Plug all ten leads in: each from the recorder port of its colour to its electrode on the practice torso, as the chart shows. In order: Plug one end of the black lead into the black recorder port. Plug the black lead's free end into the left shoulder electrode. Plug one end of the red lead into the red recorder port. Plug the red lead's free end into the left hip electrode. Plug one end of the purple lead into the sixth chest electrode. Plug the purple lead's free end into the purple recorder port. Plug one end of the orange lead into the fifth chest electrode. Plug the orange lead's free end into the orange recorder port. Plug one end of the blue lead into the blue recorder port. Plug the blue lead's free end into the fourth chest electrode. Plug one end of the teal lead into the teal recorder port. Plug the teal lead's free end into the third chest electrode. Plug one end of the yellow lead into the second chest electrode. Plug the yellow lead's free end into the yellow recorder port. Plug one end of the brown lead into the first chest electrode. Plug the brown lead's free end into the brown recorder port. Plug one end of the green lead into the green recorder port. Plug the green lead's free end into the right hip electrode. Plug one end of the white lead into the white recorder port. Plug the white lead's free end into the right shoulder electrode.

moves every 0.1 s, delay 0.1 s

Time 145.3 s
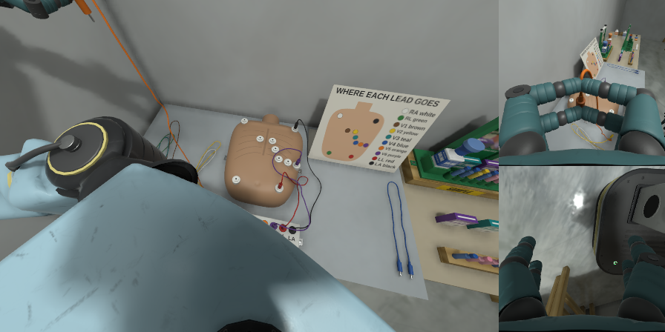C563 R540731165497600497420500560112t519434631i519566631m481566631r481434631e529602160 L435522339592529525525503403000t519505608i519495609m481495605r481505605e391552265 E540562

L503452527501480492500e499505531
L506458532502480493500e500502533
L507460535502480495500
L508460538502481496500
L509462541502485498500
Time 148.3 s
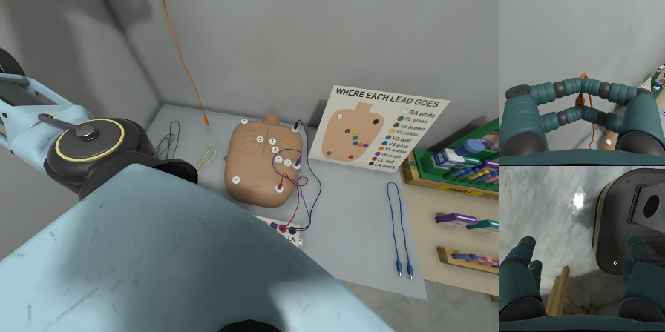C563 R540732165497600497420500560112t519434631i519566631m481566631r481434631e529602160 L444492389578518560561500421000t519505608i519495609m481495605r481505605e399539305 E540562

hold
hold
hold
hold
hold
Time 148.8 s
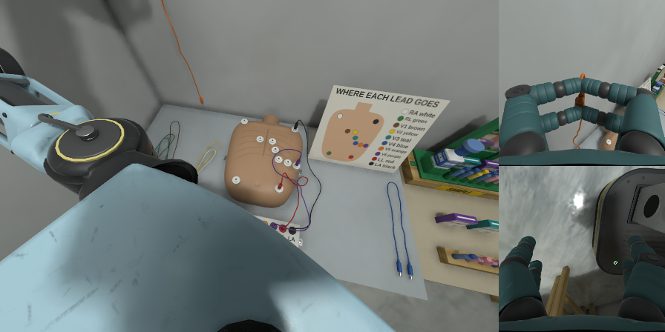C563 R540732165497600497420500560112t519434631i519566631m481566631r481434631e529602160 L444492389578518560561500421000t519505608i519495609m481495605r481505605e399539305 E540562

hold
hold
hold
hold
hold
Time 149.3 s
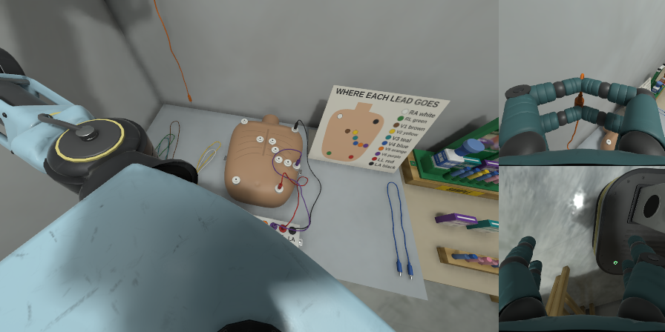C563 R540732165497600497420500560112t519434631i519566631m481566631r481434631e529602160 L444492389578518560561500421000t519505608i519495609m481495605r481505605e399539305 E540562

hold
hold
hold
hold
hold
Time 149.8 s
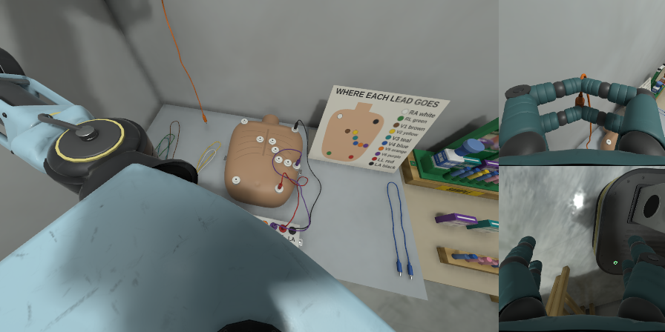C563 R540732165497600497420500560112t519434631i519566631m481566631r481434631e529602160 L444492389578518560561500421000t519505608i519495609m481495605r481505605e399539305 E540562

hold
hold
hold
hold
hold
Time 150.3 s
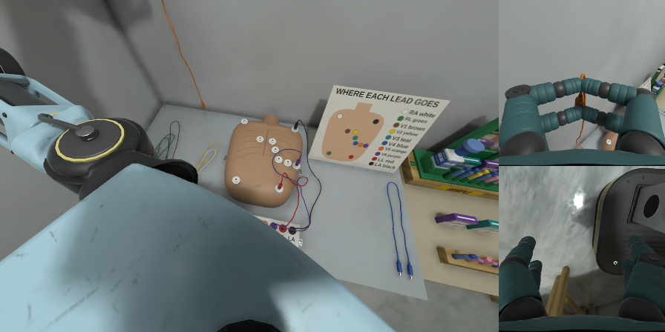C563 R540732165497600497420500560112t519434631i519566631m481566631r481434631e529602160 L444492389578518560561500421000t519505608i519495609m481495605r481505605e399539305 E540562

hold
hold
hold
hold
hold
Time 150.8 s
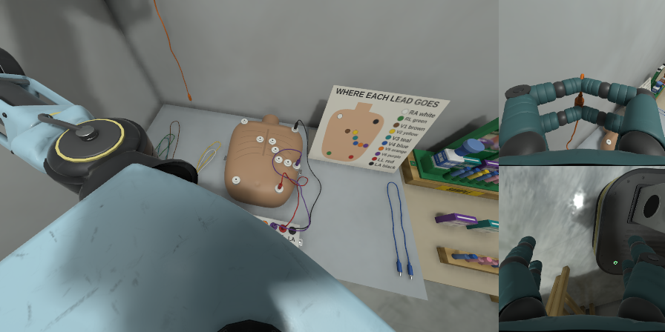C563 R540732165497600497420500560112t519434631i519566631m481566631r481434631e529602160 L444492389578518560561500421000t519505608i519495609m481495605r481505605e399539305 E540562

hold
hold
hold
hold
hold
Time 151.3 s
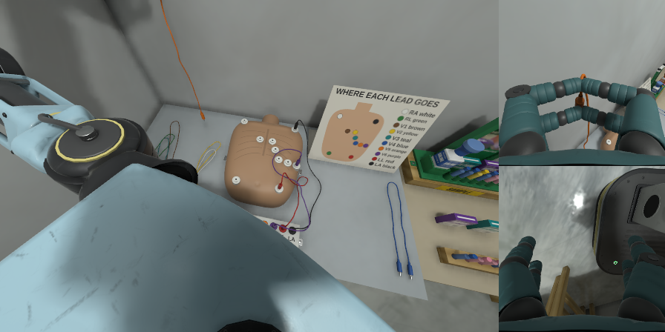C563 R540732165497600497420500560112t519434631i519566631m481566631r481434631e529602160 L444492389578518560561500421000t519505608i519495609m481495605r481505605e399539305 E540562

hold
hold
hold
hold
hold
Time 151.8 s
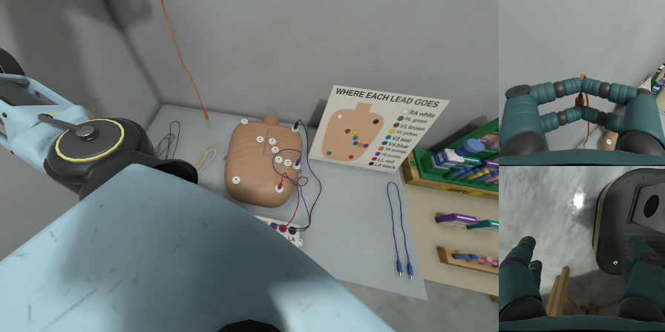C563 R540732165497600497420500560112t519434631i519566631m481566631r481434631e529602160 L444492389578518560561500421000t519505608i519495609m481495605r481505605e399539305 E540562

hold
hold
hold
hold
hold
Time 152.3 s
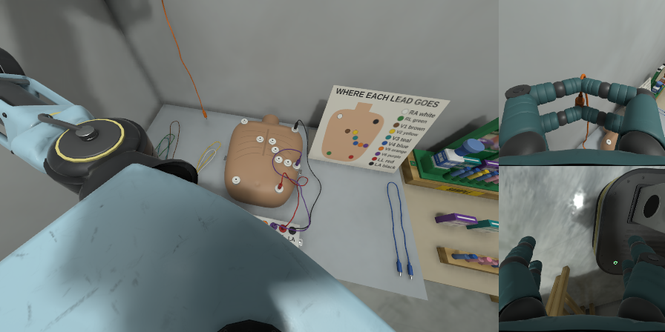C563 R540732165497600497420500560112t519434631i519566631m481566631r481434631e529602160 L444492389578518560561500421000t519505608i519495609m481495605r481505605e399539305 E540562

hold
hold
hold
hold
hold
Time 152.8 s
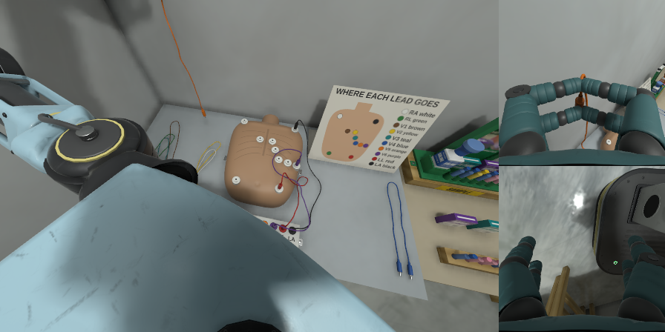C563 R540732165497600497420500560112t519434631i519566631m481566631r481434631e529602160 L444492389578518560561500421000t519505608i519495609m481495605r481505605e399539305 E540562

hold
hold
hold
hold
hold
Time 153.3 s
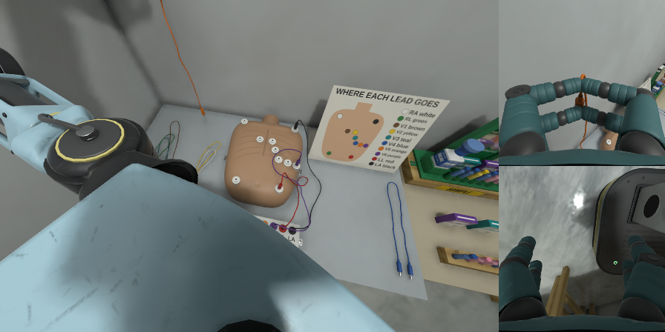C563 R540732165497600497420500560112t519434631i519566631m481566631r481434631e529602160 L444492389578518560561500421000t519505608i519495609m481495605r481505605e399539305 E540562

hold
hold
hold
hold
hold
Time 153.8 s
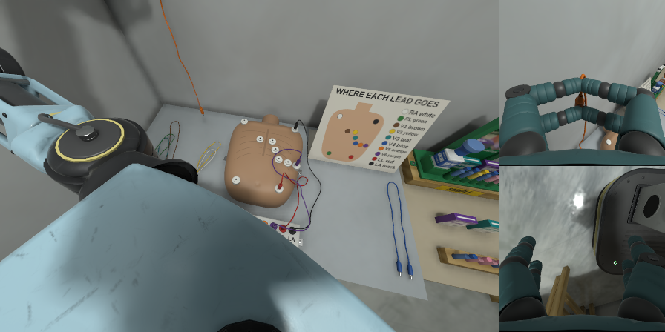C563 R540732165497600497420500560112t519434631i519566631m481566631r481434631e529602160 L444492389578518560561500421000t519505608i519495609m481495605r481505605e399539305 E540562

hold
hold
hold
hold
hold
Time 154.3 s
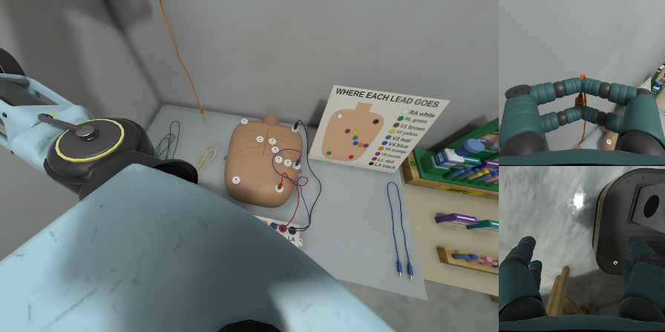C563 R540732165497600497420500560112t519434631i519566631m481566631r481434631e529602160 L444492389578518560561500421000t519505608i519495609m481495605r481505605e399539305 E540562

hold
hold
hold
hold
hold
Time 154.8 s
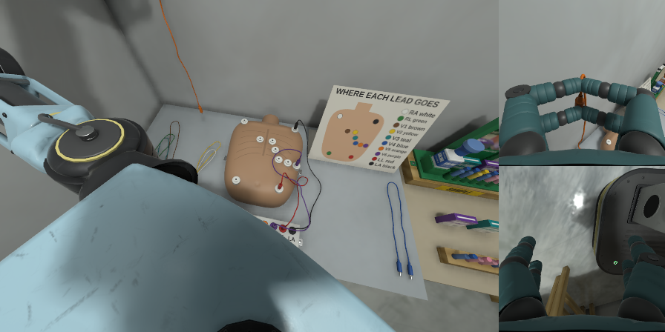C563 R540732165497600497420500560112t519434631i519566631m481566631r481434631e529602160 L444492389578518560561500421000t519505608i519495609m481495605r481505605e399539305 E540562

hold
hold
hold
hold
hold
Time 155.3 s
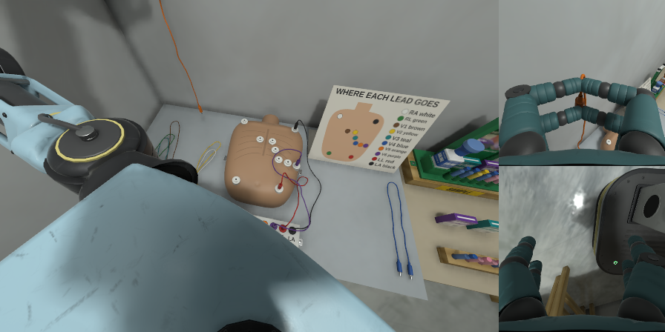C563 R540732165497600497420500560112t519434631i519566631m481566631r481434631e529602160 L444492389578518560561500421000t519505608i519495609m481495605r481505605e399539305 E540562

hold
hold
hold
hold
hold
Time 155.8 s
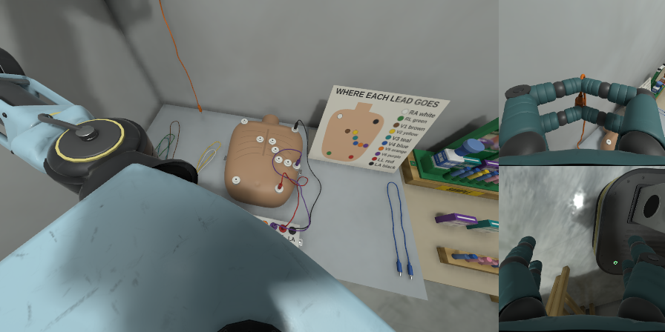C563 R540732165497600497420500560112t519434631i519566631m481566631r481434631e529602160 L444492389578518560561500421000t519505608i519495609m481495605r481505605e399539305 E540562

hold
hold
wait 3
L496507502
L491516506499500501500
L482531511498499503500
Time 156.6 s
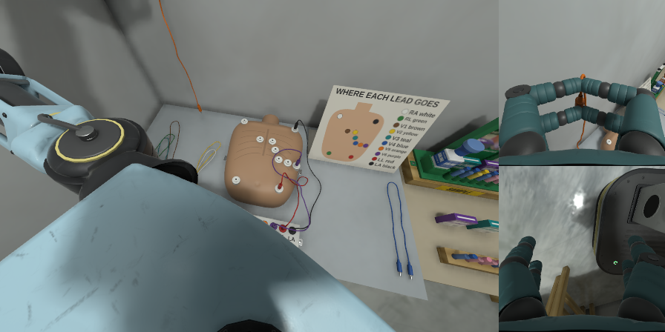C563 R540732165497600497420500560112t519434631i519566631m481566631r481434631e529602160 L443492389578518560561500421000t519505608i519495609m481495605r481505605e399539305 E540562

L474543517495499506500
L468555521493498510500
L468564522490497513500
L479571519487495516500
L494575513485493518500
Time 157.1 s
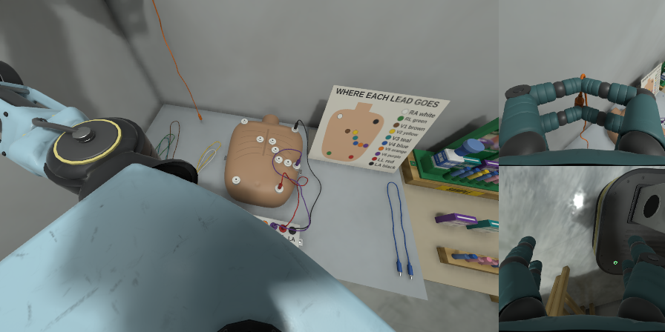C563 R540732165497600497420500560112t519434631i519566631m481566631r481434631e529602160 L432511396574530560563500422000t519505608i519495609m481495605r481505605e398540303 E540562

L515575505483492519500
L533573497483492519500
L546569490483492518500
L552567484483493517500
L550567479482494517500
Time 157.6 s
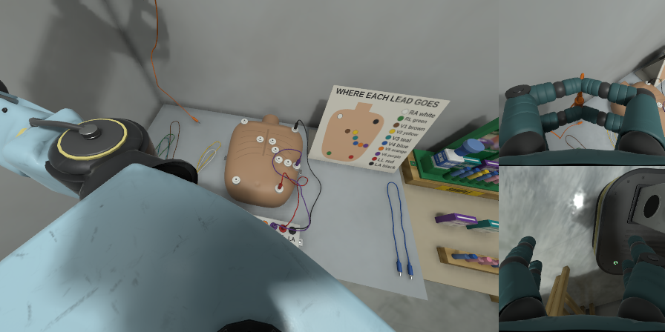C563 R540732165497600497420500560112t519434631i519566631m481566631r481434631e529602160 L440540397557559557571500429000t519505608i519495609m481495605r481505605e395539297 E540562

L545568474482495517500
L536571470482496517500
L528572465482497516500
L517573461482499516500
L508573458482500515500
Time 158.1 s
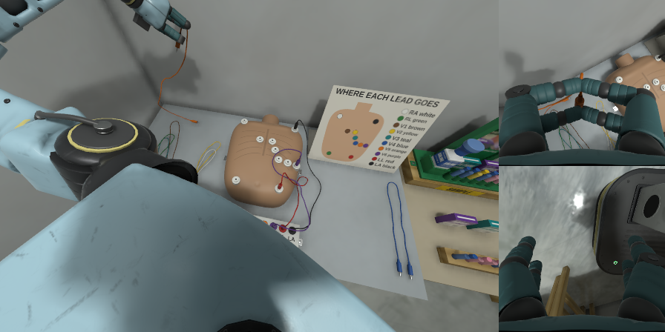C563 R540732165497600496420500560112t519434631i519566631m481566631r481434631e529602160 L454568387538581544575500434000t519504608i519495609m481495605r481505605e396533296 E540562

L500572456483501515500
L495572455483501514500
L491572456484501513500
L488572457485502513500
L485572457486502512500
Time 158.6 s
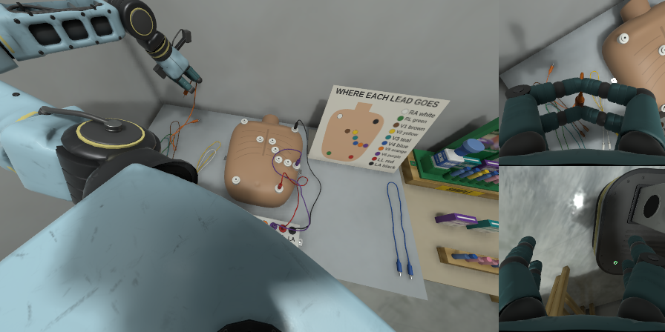C563 R540732165497600497420500560112t519434631i519566631m481566631r481434631e529602160 L453596370522594525575500434000t519504608i519495609m481495605r481505605e397529296 E540562

L483572458488501511500
L480572458489501510500
L478572459490500509500
L477572460491500508500
L477573462492500508500e505515520
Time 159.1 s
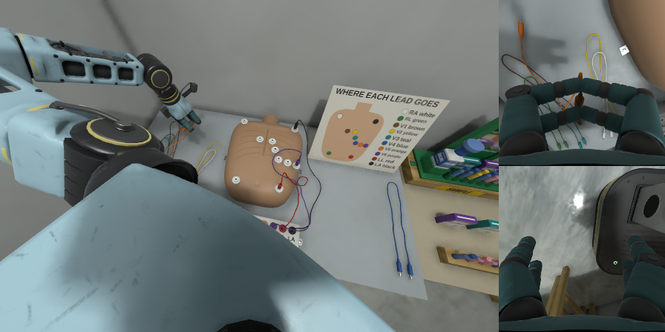C563 R540732165497600497420500560112t519434631i519566631m481566631r481434631e529602160 L445625354509599509574500433000t519505608i519495609m481495605r481505605e399528300 E540562

L478572465494500506500
L480571469495500505500
L484565475
L489557481
L493545488
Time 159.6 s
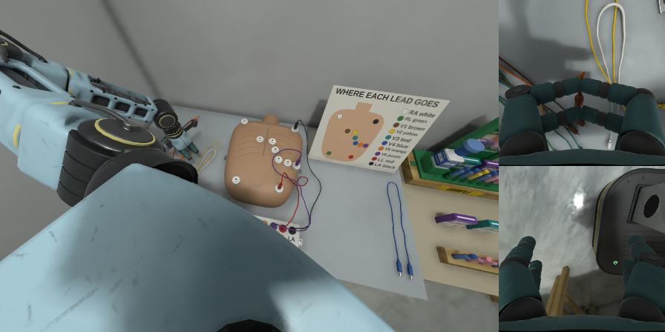C563 R540732165497600497420500560112t519434631i519566631m481566631r481434631e529602160 L437652342502600502574500433000t519505608i519494609m481495605r481505605e401536309 E540562

L496533493
L499520496
hold
hold
hold
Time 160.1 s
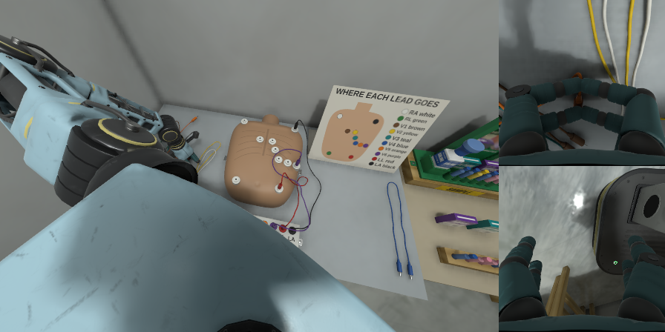C563 R540732165497600496420500560112t519434631i519566631m481566631r481434631e529602160 L436663340502600501574500433000t519505608i519494609m481495605r481505605e404543314 E540562

Lt500491493i500515487m500508494r500493494
Lt500493496i500511492m500504498r500497498
Lt500495497i500509494m500502499r500499500
Li500508494
Lt500499498i500504495m500498500r500502500
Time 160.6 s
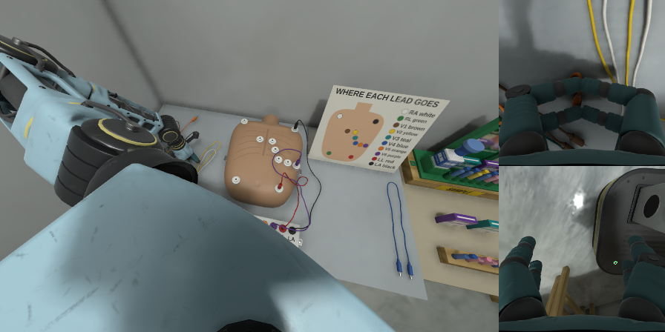C563 R540732165497600497420500560112t519434631i519566631m481566631r481434631e529602160 L436663340501600502574500433000t519505609i519494610m481494606r481506606e404543314 E540562

Lt500508499i500494498m500492502r500508502
Lt500513500i500488499m500488503r500512503
Lt500513501i500487500m500488503r500511503
hold
Lt500503500i500496500
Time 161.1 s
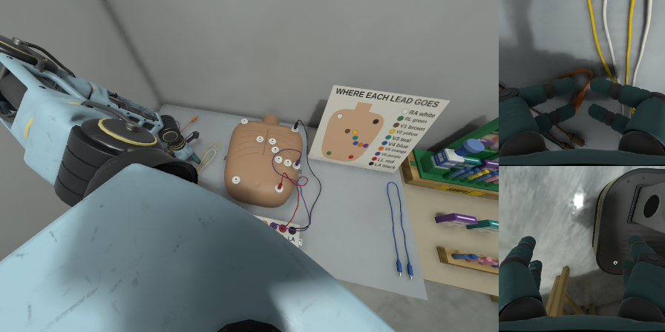C563 R540732165497600497420500560112t519434631i519566631m481566631r481434631e529602160 L436663340501600502574500433018t519518609i519483609m481483609r481517609e404543314 E540562

hold
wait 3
L500497500
L500494500
L500486500
L501481499
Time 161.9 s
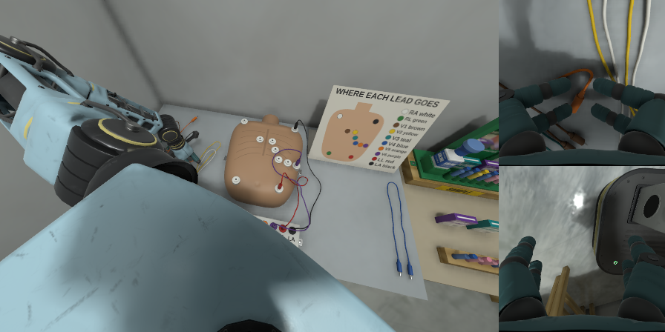C563 R540732165497600496420500560112t519434631i519566631m481566631r481434631e529602160 L436662340501600502574500433022t519519609i519481609m481481609r481519609e404543314 E540562

L501483499
L501489499
hold
L501498500
hold
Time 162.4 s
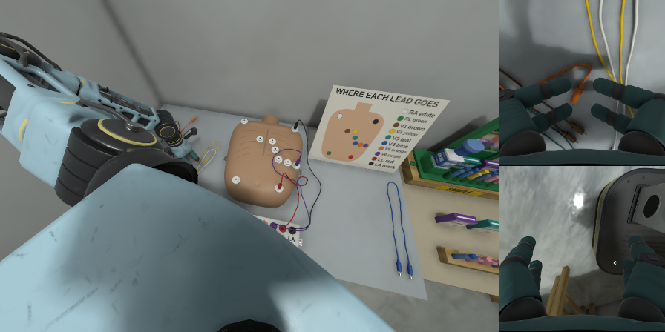C563 R540732165497600497420500560112t519434631i519566631m481566631r481434631e529602160 L436658339501600502574500433022t519519609i519481609m481481609r481519609e402539311 E540562

hold
L501493500t500499499i500502499m500502499r500498499
L501485500t500497498i500505497m500505497r500495497
L501469500500501500500t500499499i500502499m500502499r500498499
L501455499500503500500t500500501i500499501m500500501r500500501
L501441499500506500500i500498502e491466467
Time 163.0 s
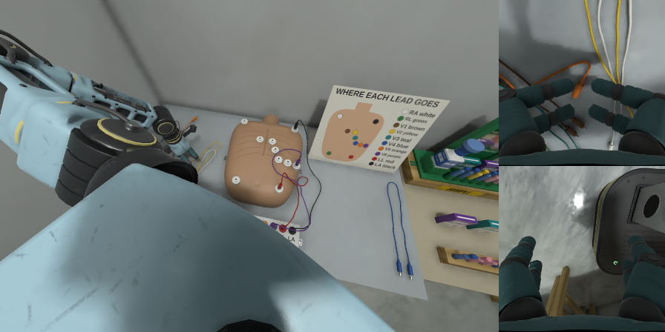C563 R540732165497600496420500560112t519434631i519566631m481566631r481434631e529602160 L436652340501600502574500433017t519517608i519484607m481484608r481516608e402536309 E540562

L502434499500510500500e491465461
L506432501499513500500
L511437503499516500500r500501500
L521450507499515500500
L531466512499512500500
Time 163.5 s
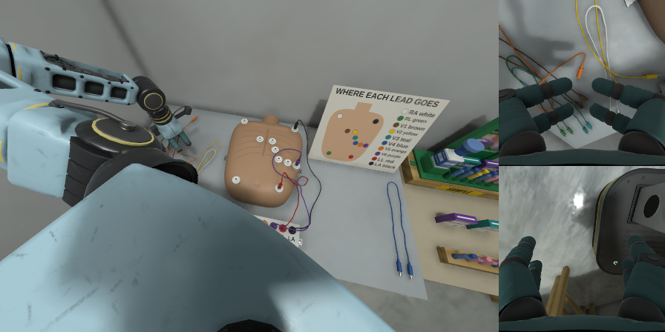C563 R540732165497600497420500560112t519434631i519566631m481566631r481434631e529602160 L437628341502600502563501423020t519518609i519482609m481482609r481518609e399524297 E540562

L543481518499504500500
L551491523499495500500
L550496524500487500500
L542499520500483500500
L528499513501484500500
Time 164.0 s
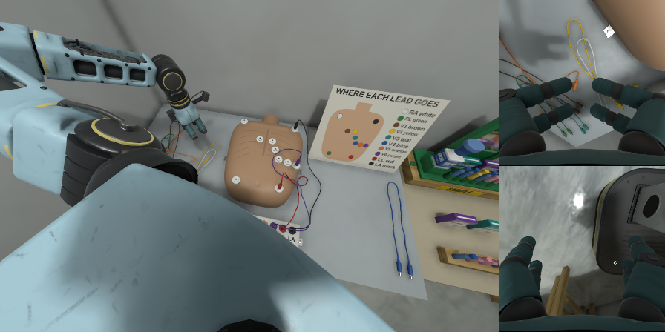C563 R540732165497600496420500560112t519434631i519566631m481566631r481434631e529602160 L453621348501600501564500423020t519518609i519482609m481482609r481518609e400529303 E540562

L516499506501487499500
hold
hold
hold
L501500500
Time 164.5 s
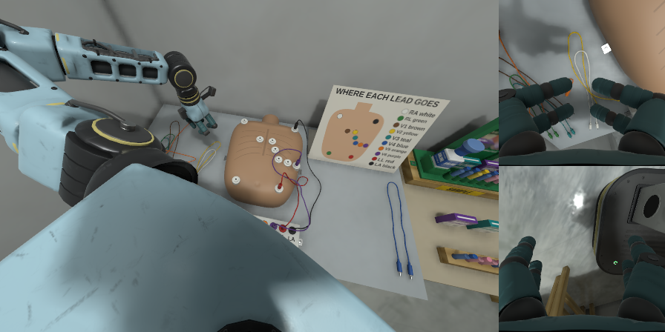C563 R540732165497600497420500560112t519434631i519566631m481566631r481434631e529602160 L458621350502600502574500433020t519518609i519482609m481482609r481518609e402533309 E540562

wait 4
L500500499
hold
hold
hold
B498504500
B492515500
B485529500
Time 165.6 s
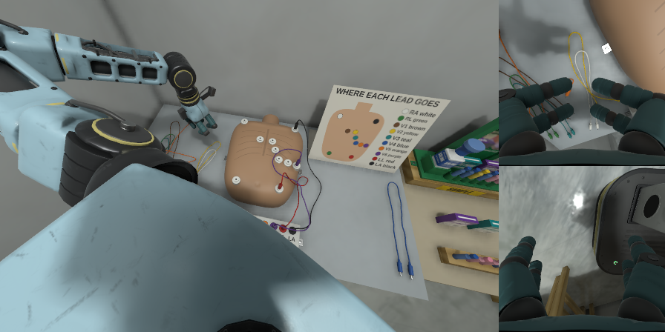C563 R539732165497600497420499560112t519434631i519566631m481566631r481434631e528602160 L458621350502600502574500433020t519518609i519482609m481482609r481518609e401533309 E540562

B479539501
B477543501
B479539501
B485528500
L506498499500500501500 B493513500
